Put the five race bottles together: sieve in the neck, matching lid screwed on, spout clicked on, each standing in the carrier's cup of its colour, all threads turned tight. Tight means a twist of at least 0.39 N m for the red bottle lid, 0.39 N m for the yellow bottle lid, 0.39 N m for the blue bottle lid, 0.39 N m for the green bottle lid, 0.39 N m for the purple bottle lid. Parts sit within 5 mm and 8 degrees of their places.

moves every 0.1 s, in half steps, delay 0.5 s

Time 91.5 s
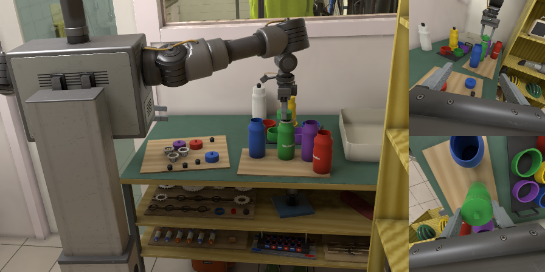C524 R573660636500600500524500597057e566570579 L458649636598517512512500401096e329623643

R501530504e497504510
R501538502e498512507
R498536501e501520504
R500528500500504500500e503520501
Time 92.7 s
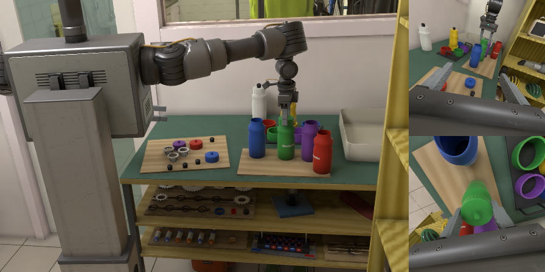C524 R573666637501600500542499591057e566574582 L457649636598517512512500401096e329623643

R503518501501622502500
R503518501501622502500
R503518501501624502500
R503518501501624502500e500506500 Le500500500
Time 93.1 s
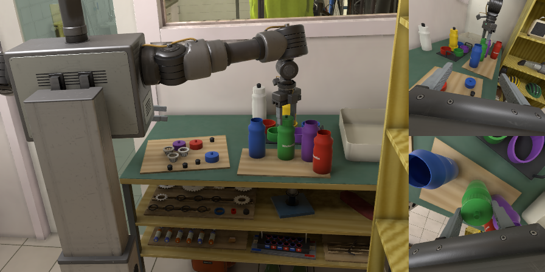C524 R573666637501600501593499536057e566576581 L457649636598517512512500401096e329623643

R503518501501624502500
R501518502501622502500
R503518501501622502500
R503518501501622502500
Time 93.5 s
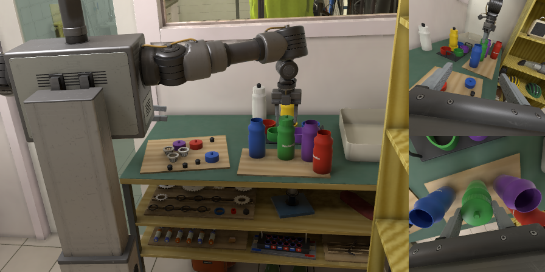C524 R573666637501600500591499458057e566577581 L457649636598517512512500401096e329623643

R503518501501624502500
R503518501501622502500
R503518501501624502500e501506497
R503518501501624502500e502504499
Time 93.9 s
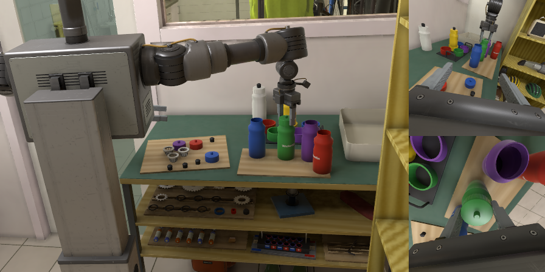C524 R573666637501600500533500406057e566577581 L457649636598517512512500401096e329623643

R501518502501622502500
R501518502501622502500
R503518501501624502500
R503518501501624502500
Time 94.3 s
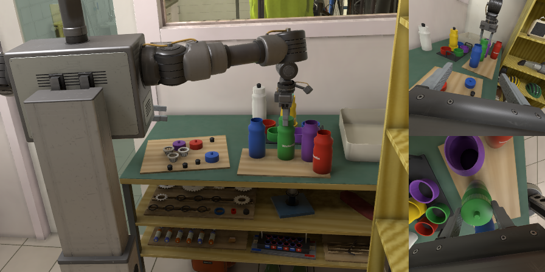C524 R573666637501600500455500411057e566579581 L457649636598517512512500401096e329623643

R502518499501624502500
R502518499501622502500e502506495
R503518501501620502500e502504499
R503518501501616502500
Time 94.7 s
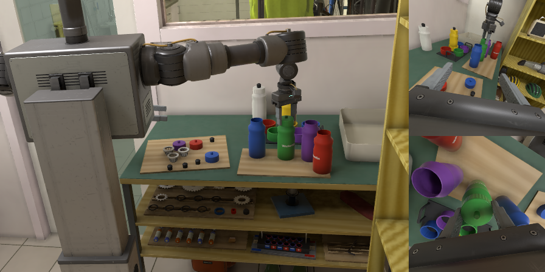C524 R573667637501600500404501470057e566580581 L457649636598517512512500401096e329623643

R501518502500594500500
R503518501500568500500
R503518501501544502500
R503516501501530502500
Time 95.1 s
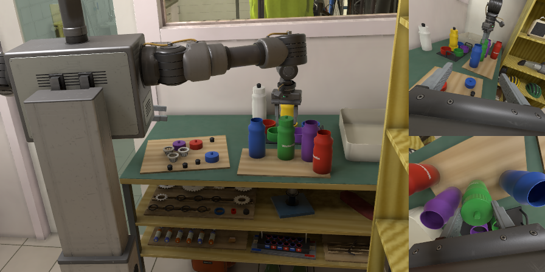C524 R573667637500600500412500548057e566581580 L457649636598517512512500401096e329623643

R502508499500516500500
R502502499
R502500499
hold
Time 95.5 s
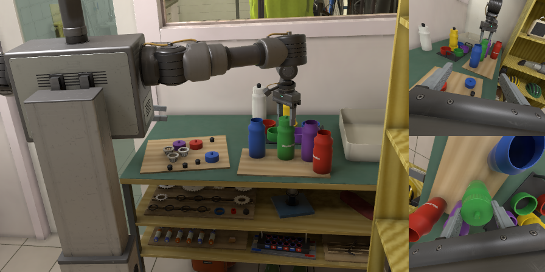C524 R573667637500600500452500588057e566581580 L457649636598517512512500401096e329623643

R500500500
hold
hold
hold
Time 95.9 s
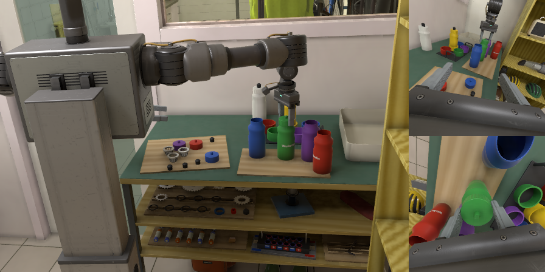C524 R573667637500600500461500592057e566582580 L457649636598517512512500401096e329623643

hold
R502502499
hold
hold
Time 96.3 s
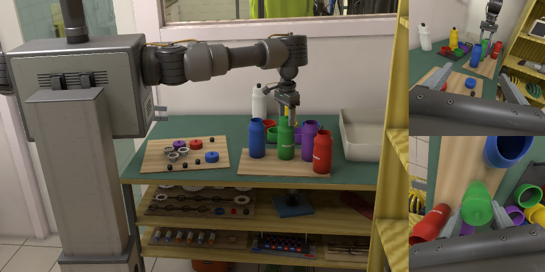C524 R573667637500600500461500592057e566582580 L457649636598517512512500401096e329623643

R503502501500502500518
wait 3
R497492499
R497480499
R498462501502498499500
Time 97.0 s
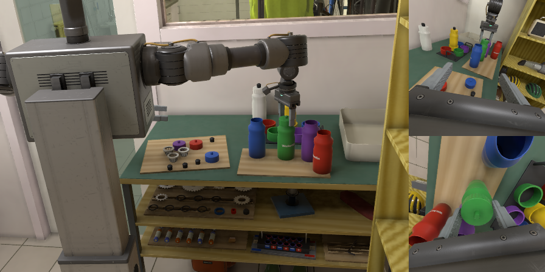C524 R574667637500600500462500592075e566582580 L457649636598517512512500401096e329623643

R494444502500496500500e502470495
R481442512500484500462e500464504
R458454525500464500500e493466520
R434478541500442500500e487470537
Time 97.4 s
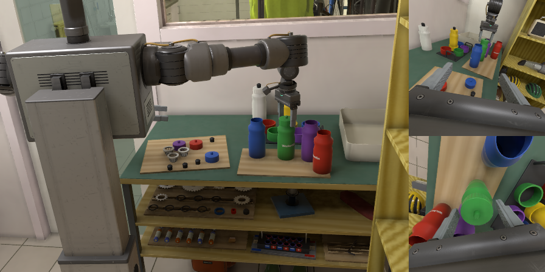C524 R574666637500600500462500592075e566581579 L457649636598517512512500401096e329623643

R415494553500428500500e477462556
R406506561499420498500e470460570
R405514559500418500500e465474574
R405522559500416500500e460488578
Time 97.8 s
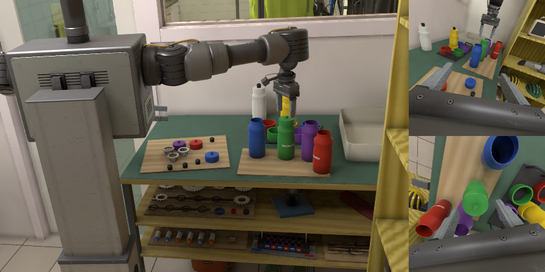C524 R570656639500600501452499588061e566576580 L458649636598517512512500401096e329623643

R405530559500416500500
R407534558500418500500
R409540557500420500500
R409546557500420500500
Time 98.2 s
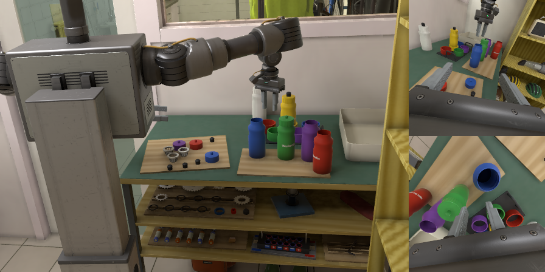C524 R554656650501600501416500554037e561569592 L457649636598517512512500401096e329623643

R411552557500422500500
R410558555501422502500
R412562554501424502500
R415566553500426500500
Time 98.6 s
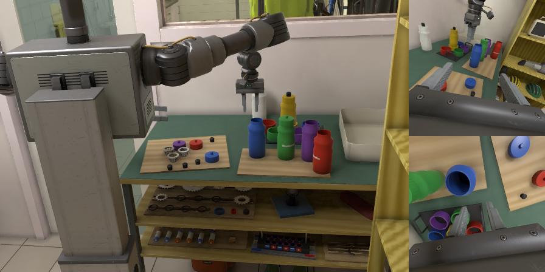C524 R536663661500600500400500501037e552570608 L457649636598517512512500401096e329623643

R418568554502426499500
R423568550502430499500
R430560545502438499500
R445546535500452500500
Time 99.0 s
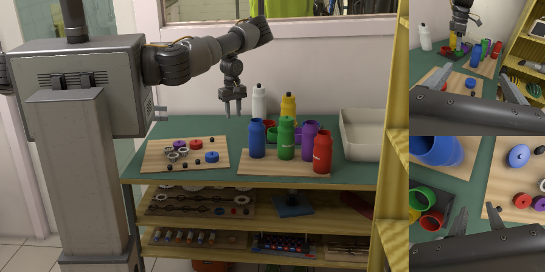C524 R519674672500600500413500451037e540575622 L457649636598517512512500401096e329623643

R462532524501468502500
R481518512501482502500
hold
R500502500502498499500
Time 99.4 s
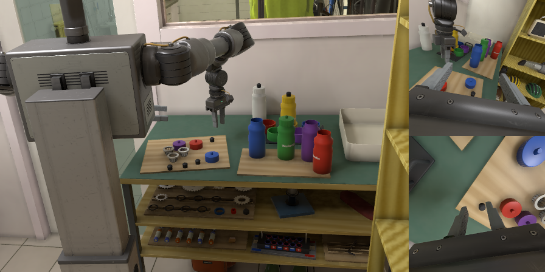C524 R504686682500600500444500417037e524583634 L457649636598517512512500401096e329623643

R501500497
hold
hold
R497514499
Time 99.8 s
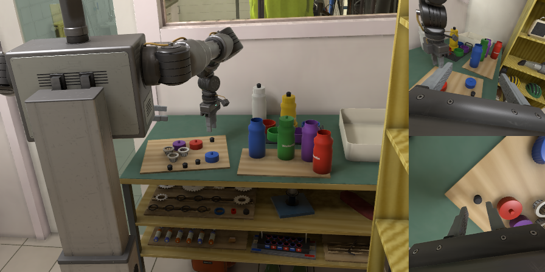C524 R499691685500600500458500409037e517586638 L457649636598517512512500401096e329623643

R497530499498500501500
R499550496
R500556500
R499552498
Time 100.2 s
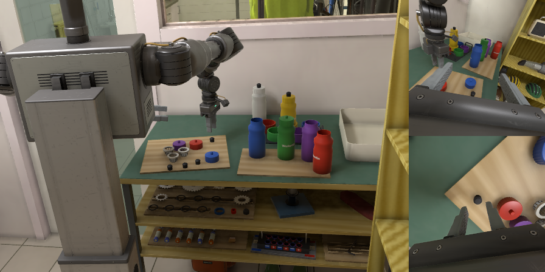C524 R499691685500600501458501409037e518586637 L457649636598517512512500401096e329623643

R500536500499500498463
R500520500
R500510500
hold
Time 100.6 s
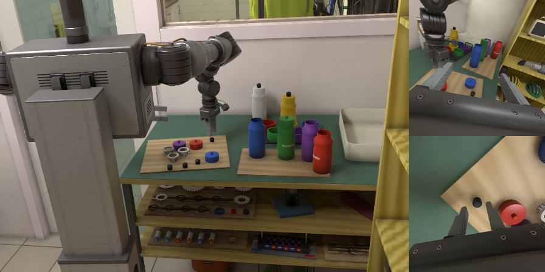C524 R498699685500600500458499409037e515592638 L457649636598517512512500401096e329623643

hold
hold
hold
hold
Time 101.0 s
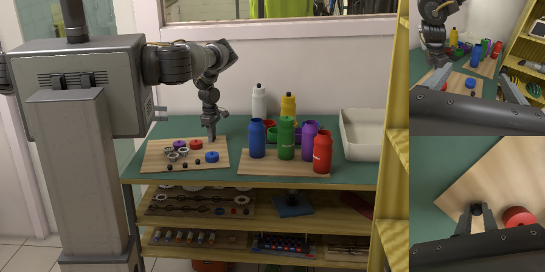C524 R498704685500600499458499409020e512596638 L457649636598517512512500401096e329623643

R500490500
R502476499501496502500
R511452496501478502500
R524438490500456500500e540450486
R540432486500428500500e547448484
R551434482500408500500e555454476
R557440482500398500500e556460474
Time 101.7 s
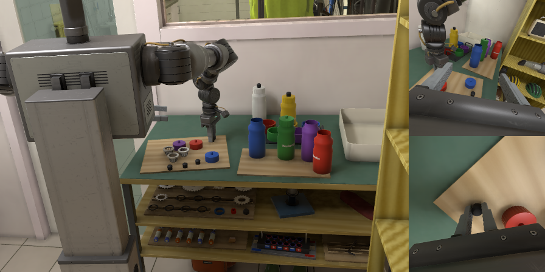C524 R498703685500600499458499409020e513595638 L457649636598517512512500401096e329623643

R557442482500394500500e554460472
R557444482498394501500e547462473
R557446480498394501500e544462470
R558446479500394500500e544468465
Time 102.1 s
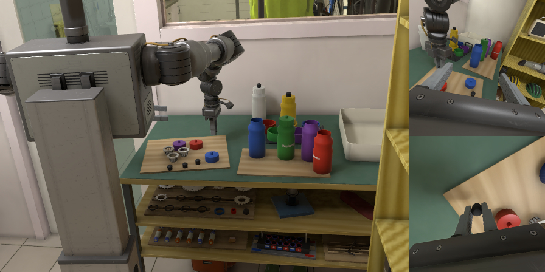C524 R504692683500600500490500400020e522585635 L457649636598517512512500401096e329623643

R557446480500394500500e544466465
R557444482500394500500e540468465
R557446482498392501500e534470467
R559446481498392501500e534470465
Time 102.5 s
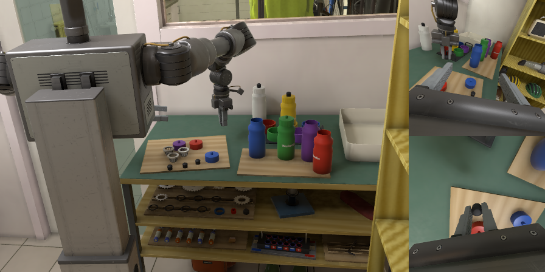C524 R515681680500600500556500417020e532578629 L457649636598517512512500401096e329623643

R557444482498394501500e530468467
R557446482500394500500e529468465
R557446480500394500500
R557444480500394500500
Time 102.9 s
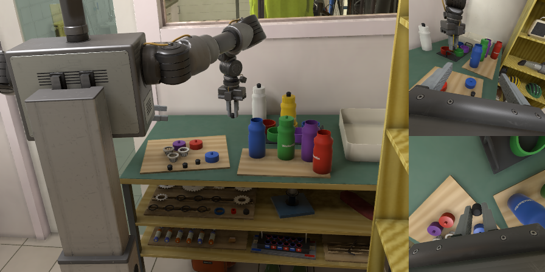C524 R526670676500600500596500473020e540572622 L457649636598517512512500401096e329623643

R555446482500396500500
R552450484500404500500e516474474
R544458485498416501500
R532470489498440501500
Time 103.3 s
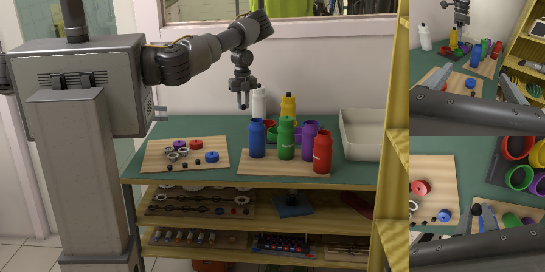C524 R537660672500600500591500542020e545566615 L457649636598517512512500401096e329623643

R519480495500460500500
R509490496500480500500
hold
hold
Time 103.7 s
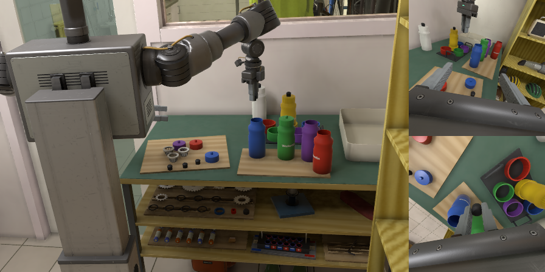C524 R547650669500600500546500589020e548560610 L457649636598517512512500401096e329623643

hold
B500500495
B500500481
R502500499 B500500462
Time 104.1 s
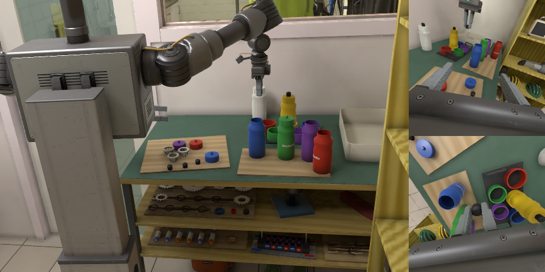C524 R551646667500600500523500597020e549558609 L457649636598517512512500401096e329623643

R505500496 B500500447
R509502494 L507500495 B500500443
B500500449
B499500464
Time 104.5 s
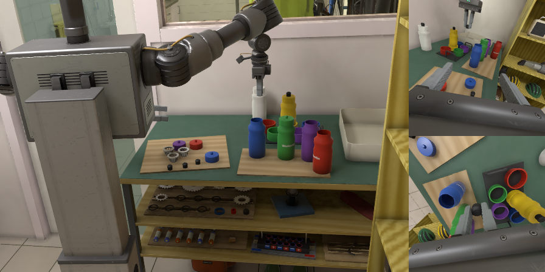C524 R553646665500600499525501597020e550558607 L459649636598517510510500401096e331623645

R493496503
R488496507 L491500506
hold
R497500503 L497500503
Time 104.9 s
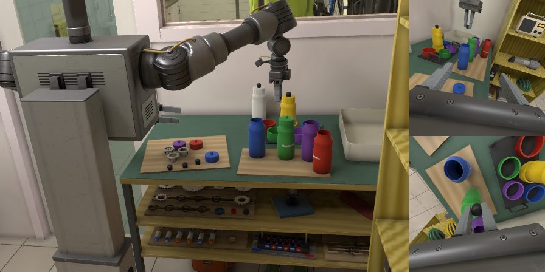C524 R572647641500600500540500592020e559558584 L474649626598518495495500400096e348623655

hold
hold
hold
hold
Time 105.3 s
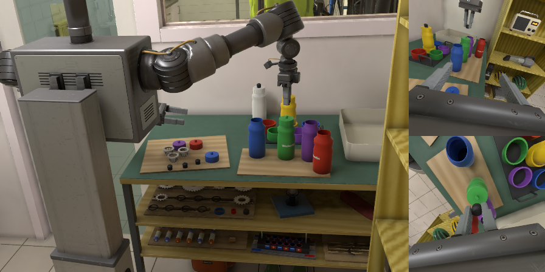C524 R573646637500600500542500591020e559558581 L475649625598517492492500400096e351623657

hold
hold
hold
R504514499
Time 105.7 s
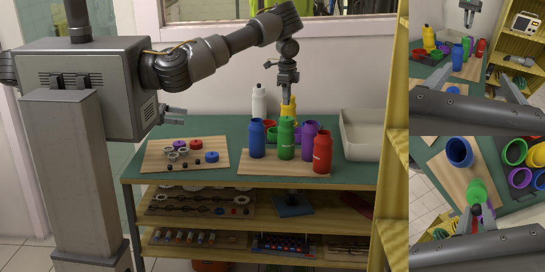C524 R573647637500600500542500591020e559558581 L476649625598518493492500400096e351623657

R503530497
R501554497
R500566500502500499500e509546501
R500562500e509548501
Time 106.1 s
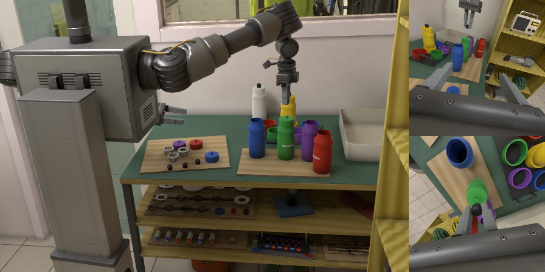C524 R573646637500600500542500591020e559558581 L475649625598517493492500400096e351623657

R502546499
R502528499
R499522498
R499526498
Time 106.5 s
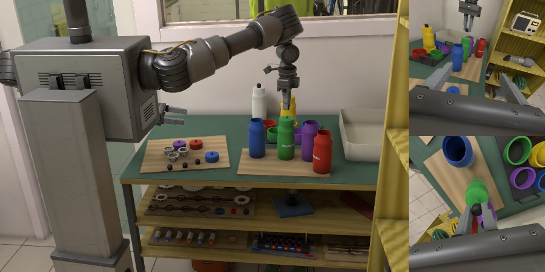C524 R573655637500600500542500591020e560563582 L475649625598517493492500400096e351623657

R502532499
hold
R504528499
R504516499
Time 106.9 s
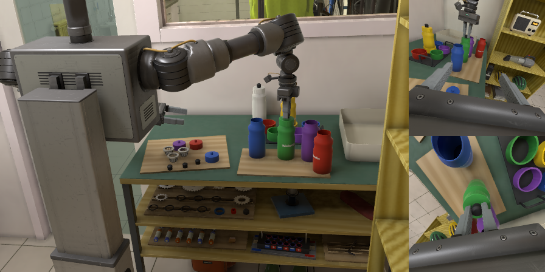C524 R573661637500600501542499591020e561568582 L475649625598517493492500400096e351623657

R504502499
R502500499
hold
hold
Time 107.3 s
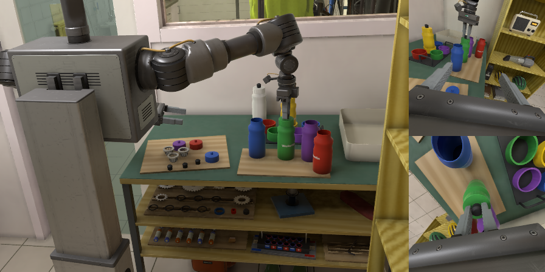C524 R573661637501600501542498591020e561568582 L475649624598517493492500400096e351623657

hold
hold
R502500499498500501540
R502500499498500501540
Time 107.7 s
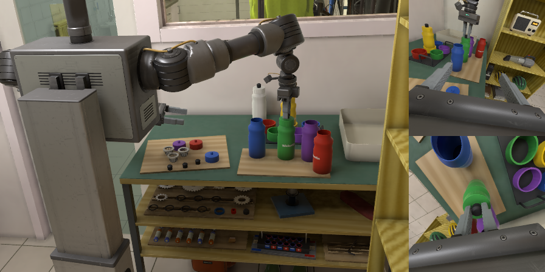C524 R574661637500600501542500591020e561568581 L476649625598517493492500400096e351623657

R499500498498500501540
R497500499500500500540
R497500499500500500530
hold
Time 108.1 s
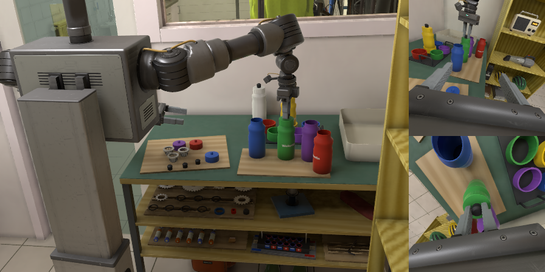C524 R573661637500600501542499591020e561568581 L475649625598517493492500400096e351623657

R500500500
hold
hold
R500506500
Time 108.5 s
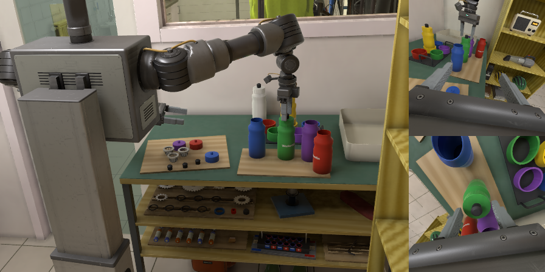C524 R573661637500600500542500591067e561568581 L475649625598517493492500400096e351623657

R499516498
R499524498
R499526498499500498460
R500522500499500498460
R500514500500500500460
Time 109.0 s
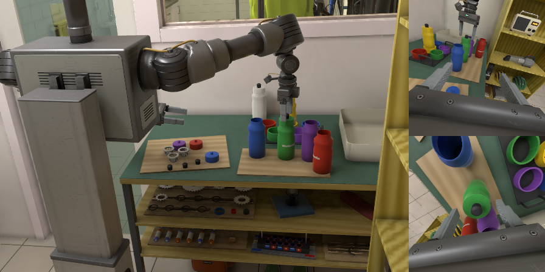C524 R573661637500600500542500591076e561568582 L475649625598517493492500400096e351623657

R500506500500500500460
R500504500500500500490
R500504500500500500490
R500504500501500502490
